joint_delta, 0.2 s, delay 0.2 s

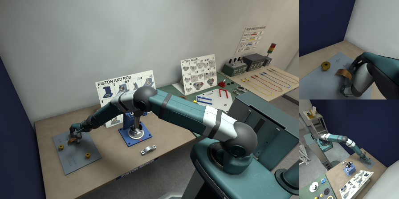R joints 55 78 62 -1 32, 507 -589 31, 34 6 -94, 17 -98 0, 18, tips 17 24 106, 17 70 108, 6 44 74. Torso joints 796. Base. Camera 547 139 856, -47 -64 -61, -84 53 10

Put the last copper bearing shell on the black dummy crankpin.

R500512490497500498t501502500i501498500m500500500 B500500500
